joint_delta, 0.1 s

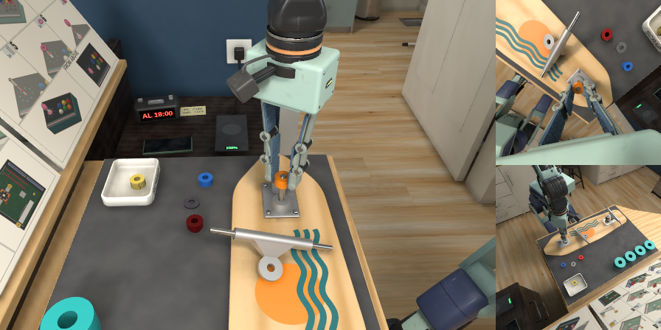R joints 71 25 49 106 -21 60 -54, 415 -238 101, 0 0 -100, 65 -76 0, 23. Torso joints 274. Base. Camera 603 149 466, -25 -73 -64, -95 32 0

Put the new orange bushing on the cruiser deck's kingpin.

R498504497504496493503495
